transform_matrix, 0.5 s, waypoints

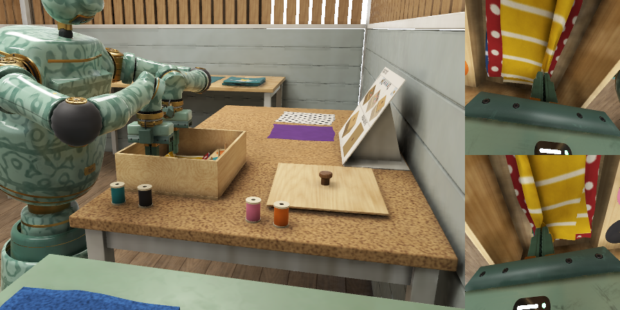R 409 -85 845, 1 0 -100, 100 7 1, 2. L 397 92 846, 0 0 -100, -100 -7 0, 2. Base. Camera 872 -1071 1202, -23 93 -29, 97 24 0
right matrix: -0.073 0.997 0.011 0.409 0.997 0.073 -0.004 -0.085 -0.004 0.010 -1.000 0.845; gripper: 0.002
left matrix: 0.072 -0.997 0.005 0.397 -0.997 -0.073 -0.004 0.092 0.004 -0.004 -1.000 0.846; gripper: 0.002
base: 0.000 0.000 0.000

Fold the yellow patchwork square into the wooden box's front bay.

right matrix: -0.060 0.998 0.012 0.405 0.998 0.060 -0.004 -0.086 -0.004 0.012 -1.000 0.843; gripper: 0.000
left matrix: 0.056 -0.998 0.004 0.393 -0.998 -0.056 -0.004 0.092 0.004 -0.004 -1.000 0.844; gripper: 0.001
base: 0.000 -0.001 0.000
